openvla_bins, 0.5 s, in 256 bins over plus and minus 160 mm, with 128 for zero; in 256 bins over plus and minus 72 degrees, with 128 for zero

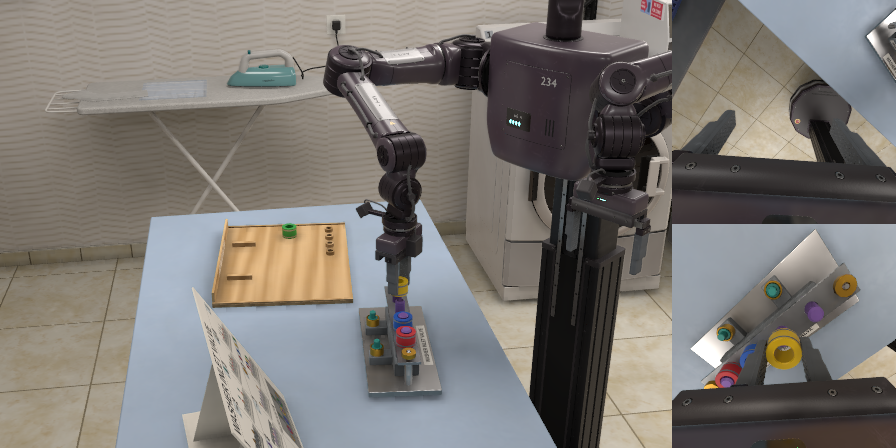R 128 122 1799, 2 91 42, 54 -36 76, 36. L 444 51 1468, 2 91 42, -67 -30 68, 110. Base. Camera 1861, -2 -91 -42

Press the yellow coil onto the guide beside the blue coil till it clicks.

131 133 125 128 128 128 63 128 128 128 128 128 128 255 128 128 128
